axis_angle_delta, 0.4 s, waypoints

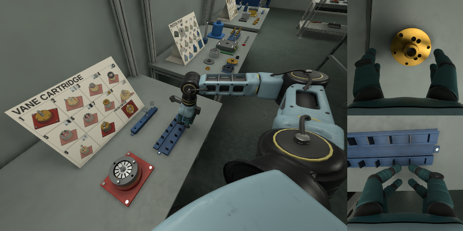R 400 -325 59, -1 1 -100, 38 -92 -1, 13, tips 18 -14 131, 19 14 131, -19 14 131, -19 -14 131. L 305 534 48, 1 0 -100, 70 -72 0, 112, tips 18 66 131, 19 -66 132, -19 -66 132, -19 66 131. Base. Camera 115 -45 572, 53 -38 -76, -58 -81 0

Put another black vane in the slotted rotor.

right position: 0.1 -1.2 -2.5; rotation: -0.14 -0.15 0.98 1.7; gripper: 1.2; thumb: 0.0 0.0 0.0; index: 0.0 0.0 -0.1; middle: 0.0 0.0 0.0; ring: 0.0 0.0 0.0
left position: 0.0 0.0 0.0; thumb: 0.0 0.0 0.0; index: 0.0 -0.1 0.0; ring: 0.0 0.0 0.0
base: 0.0 0.0 0.0
